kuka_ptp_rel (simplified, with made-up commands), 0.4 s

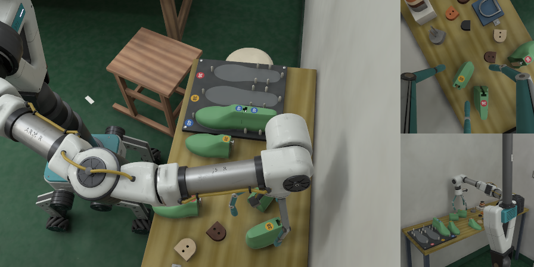R joints 93 36 -72 44 -115 104 70, 711 -397 109, -10 -19 -98, -41 90 -14, 124, tips 0 -69 199, 59 34 199, -59 34 199. Torso joints 250. Base. Camera 650 -704 1025, -10 51 -86, 100 5 -8

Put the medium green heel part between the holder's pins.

PTP_REL {A1 -1.14, A2 0.15, A3 -0.11, A4 -0.55, A5 -0.11, A6 -1.44, A7 -0.42}
GRIP(98.0)
SET_thumb({thumb_x 0.0, thumb_y 14.7, thumb_z 0.0})
SET_index({index_x -12.3, index_y -6.7, index_z 0.0})
SET_middle({middle_x 11.5, middle_y -7.0, middle_z 0.3})
